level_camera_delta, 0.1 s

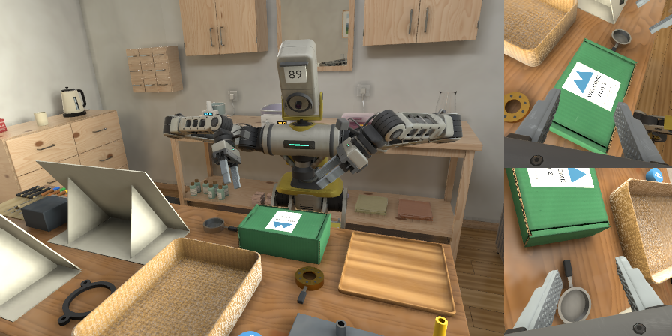R -87 402 968, 15 74 -66, -35 -58 -73, 60. L 163 344 822, -75 66 9, 13 0 99, 60. Base. Camera 559, -2 35 94, 100 6 0

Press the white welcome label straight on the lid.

R500500500 L521477481501494505500 B500500500
